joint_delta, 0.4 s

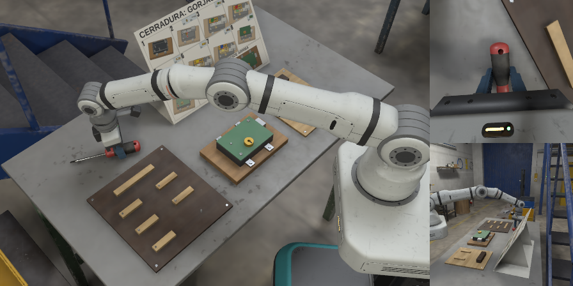R joints 8 75 41 -5 71 -28, 766 -116 8, -14 -6 -99, -37 93 0, 33. Torso joints 589. Base. Camera 415 720 1124, 6 -62 -78, -100 -9 0

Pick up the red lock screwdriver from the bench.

R500501498500500499515 B500500500
